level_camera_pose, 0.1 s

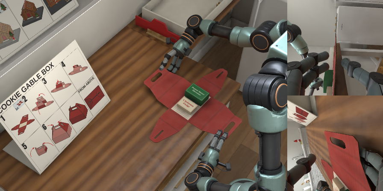R 89 1345 1279, -57 50 -65, 33 87 38, 69, tips 0 -44 146, 12 42 146, -12 43 147. L 300 1397 974, 48 1 88, 0 100 -1, 21, tips 0 20 145, 12 -19 146, -12 -18 147. Base. Camera 2280, 0 76 65, 100 0 0
R522836570443550435533587538069t500500500i500500500m500500500 L575849494548501588500600499021t500500500i500500500m500500500 B500500500

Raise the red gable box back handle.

Rm500499500 L576850495548501588500600499012t500492497i500506498m500507498
